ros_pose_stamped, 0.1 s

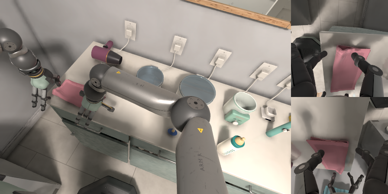R 469 217 40, 13 33 -93, -99 0 -14, 81, tips 0 -49 145, 23 103 129, 0 50 147, -23 97 134. L 472 431 39, 10 1 -100, 100 -1 10, 62, tips 0 40 145, 23 -102 130, 0 -40 147, -23 -102 130. Camera 191 -85 704, 54 10 -84, 33 -94 10
right_pose: {position: {x: 0.4690, y: 0.2174, z: 0.0395}, orientation: {x: -0.703, y: 0.687, z: 0.070, w: 0.169}}
right_gripper: {position: 0.0813}
right_thumb: {thumb_x: 0.0000, thumb_y: -0.0494, thumb_z: 0.1452}
right_index: {index_x: 0.0230, index_y: 0.1026, index_z: 0.1293}
right_middle: {middle_x: 0.0000, middle_y: 0.0496, middle_z: 0.1467}
right_ring: {ring_x: -0.0230, ring_y: 0.0974, ring_z: 0.1338}
left_pose: {position: {x: 0.4725, y: 0.4314, z: 0.0388}, orientation: {x: 0.709, y: 0.704, z: 0.038, w: 0.032}}
left_gripper: {position: 0.0622}
left_thumb: {thumb_x: 0.0000, thumb_y: 0.0403, thumb_z: 0.1448}
left_index: {index_x: 0.0230, index_y: -0.1020, index_z: 0.1298}
left_middle: {middle_x: 0.0000, middle_y: -0.0396, middle_z: 0.1465}
left_ring: {ring_x: -0.0230, ring_y: -0.1020, ring_z: 0.1298}

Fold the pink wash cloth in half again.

right_pose: {position: {x: 0.4620, y: 0.2179, z: 0.0545}, orientation: {x: -0.703, y: 0.687, z: 0.071, w: 0.169}}
right_gripper: {position: 0.0828}
right_thumb: {thumb_x: 0.0000, thumb_y: -0.0514, thumb_z: 0.1449}
right_index: {index_x: 0.0230, index_y: 0.1025, index_z: 0.1294}
right_middle: {middle_x: 0.0000, middle_y: 0.0494, middle_z: 0.1467}
right_ring: {ring_x: -0.0230, ring_y: 0.1014, ring_z: 0.1298}
left_pose: {position: {x: 0.4655, y: 0.4318, z: 0.0555}, orientation: {x: 0.709, y: 0.704, z: 0.037, w: 0.032}}
left_gripper: {position: 0.0611}
left_thumb: {thumb_x: 0.0000, thumb_y: 0.0404, thumb_z: 0.1450}
left_index: {index_x: 0.0230, index_y: -0.1024, index_z: 0.1295}
left_middle: {middle_x: 0.0000, middle_y: -0.0387, middle_z: 0.1470}
left_ring: {ring_x: -0.0230, ring_y: -0.1024, ring_z: 0.1295}
